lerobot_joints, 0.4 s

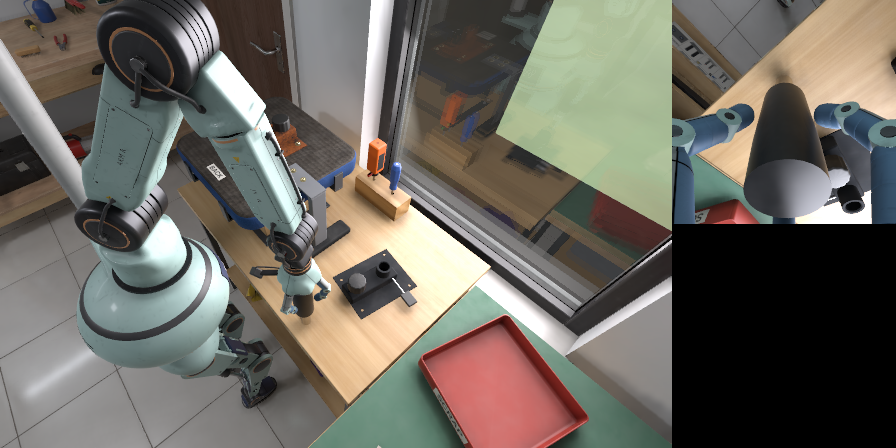R joints 50 23 138 14 16 -83, 199 -250 148, 0 1 -100, 94 33 0, 55, tips 0 -35 146, 31 18 147, -31 18 146. Torso joints 316. Base. Camera 12 -586 916, 40 46 -79, 75 -66 0
{"j1.pos": 50.3, "j2.pos": 23.3, "j3.pos": 138.4, "j4.pos": 13.6, "j5.pos": 16.3, "j6.pos": -82.9, "grip.pos": 39, "thumb_x.pos": 0.0, "thumb_y.pos": -35.4, "thumb_z.pos": 146.2, "index_x.pos": 30.6, "index_y.pos": 18.1, "index_z.pos": 146.5, "middle_x.pos": -30.8, "middle_y.pos": 17.8, "middle_z.pos": 146.4, "t1.pos": 315.6, "forward.pos": 0.0, "left.pos": 0.0, "turn_left.pos": 0.0}

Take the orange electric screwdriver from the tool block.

{"j1.pos": 50.3, "j2.pos": 23.3, "j3.pos": 138.4, "j4.pos": 13.5, "j5.pos": 16.3, "j6.pos": -82.9, "grip.pos": 50, "thumb_x.pos": 0.0, "thumb_y.pos": -43.0, "thumb_z.pos": 146.2, "index_x.pos": 37.6, "index_y.pos": 22.1, "index_z.pos": 146.5, "middle_x.pos": -37.5, "middle_y.pos": 21.9, "middle_z.pos": 146.4, "t1.pos": 315.6, "forward.pos": 0.0, "left.pos": -0.1, "turn_left.pos": 0.0}
